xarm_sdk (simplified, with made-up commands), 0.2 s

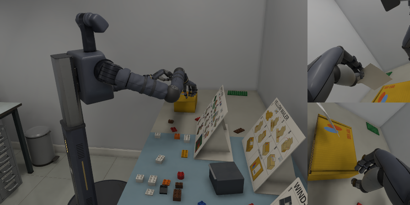R 666 -110 136, 5 1 -100, 97 24 5, 21, tips 15 29 125, 21 65 125, 4 65 125, -12 66 122, -28 67 109. L 644 65 227, 84 -23 -50, -48 14 -87, 0, tips 15 -42 123, 20 -53 125, 3 -53 125, -12 -48 121, -27 -49 110. Base. Camera -397 -1396 726, 48 80 -36, 84 -53 -5
right.set_servo_cartesian([666.1, -109.7, 135.6, 176.9, 0.0, 104.0])
right.set_gripper_position(183)
right.move_thumb(15.1, 29.4, 124.7)
right.move_index(21.1, 64.9, 124.9)
right.move_middle(3.9, 65.2, 125.4)
right.move_ring(-12.3, 65.5, 121.8)
right.move_little(-27.5, 67.2, 109.4)
left.set_servo_cartesian([644.1, 65.2, 226.6, -120.0, 0.3, -105.6])
left.set_gripper_position(0)
left.move_thumb(15.2, -41.9, 123.2)
left.move_index(20.2, -52.6, 125.3)
left.move_middle(3.4, -52.6, 125.2)
left.move_ring(-11.7, -47.9, 120.9)
left.move_little(-27.4, -49.4, 109.5)
base.move(0.0, 0.0, 0.0)

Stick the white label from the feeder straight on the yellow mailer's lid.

right.set_servo_cartesian([666.5, -109.4, 135.6, 176.6, 0.0, 104.1])
right.set_gripper_position(185)
right.move_thumb(15.3, 29.1, 124.8)
right.move_index(21.1, 65.1, 125.5)
right.move_middle(3.8, 65.2, 124.8)
right.move_little(-27.6, 67.8, 109.3)
left.set_servo_cartesian([657.0, 51.9, 219.8, -119.8, 0.1, -113.5])
left.move_thumb(15.7, -52.0, 119.3)
left.move_index(19.8, -43.9, 121.7)
left.move_middle(3.8, -49.1, 123.7)
left.move_ring(-12.3, -48.0, 121.0)
left.move_little(-27.4, -49.3, 109.5)
